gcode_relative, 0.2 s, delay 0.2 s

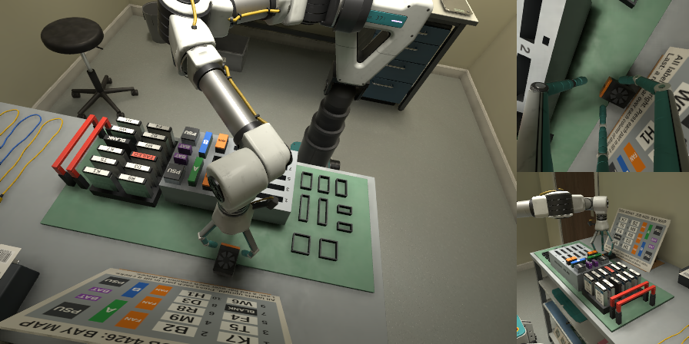R 646 -288 879, 0 0 -100, 100 -7 0, 71, tips 0 -42 199, 37 21 199, -36 21 199. Base. Camera 870 -250 1538, -56 -1 -83, -16 98 10

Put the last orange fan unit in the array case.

G91 G1 X-0.4 Y-0.6 Z-9.1
